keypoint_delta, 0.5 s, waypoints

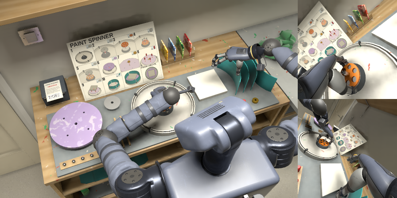R 319 1020 885, -23 97 8, -92 -25 31, 96, tips 15 -12 123, 24 105 124, 6 106 125, -10 40 66, -21 39 60. L 33 1141 782, -1 100 -2, 35 -1 -94, 73, tips 15 -2 125, 24 -90 125, 6 -90 125, -10 -43 56, -22 -42 51. Base. Camera 1199, -2 82 58, 100 3 0

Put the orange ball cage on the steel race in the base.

R500500500t500500500i500500500m500500500r500500500l500500500 L500501500502500497499500505t500501500i500498500m500498500r500500500l501500500 B500500500
